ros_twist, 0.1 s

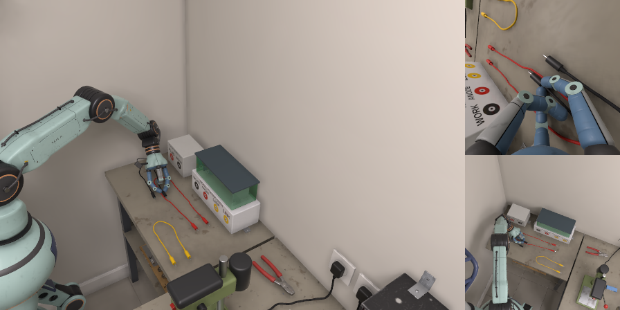R 507 111 14, -10 -68 -72, 11 72 -69, 16, tips 0 29 103, 10 0 145, -10 3 146. Camera 50 -990 1047, 48 66 -58, 83 -55 6

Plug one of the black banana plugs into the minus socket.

twist: {linear: {x: 0.000, y: 0.001, z: 0.000}, angular: {x: 0.00, y: 0.00, z: 0.00}}
gripper: {position: 0.013}
thumb: {thumb_x: 0.000, thumb_y: 0.000, thumb_z: 0.000}
index: {index_x: -0.062, index_y: -0.020, index_z: -0.053}
middle: {middle_x: 0.073, middle_y: -0.068, middle_z: -0.070}
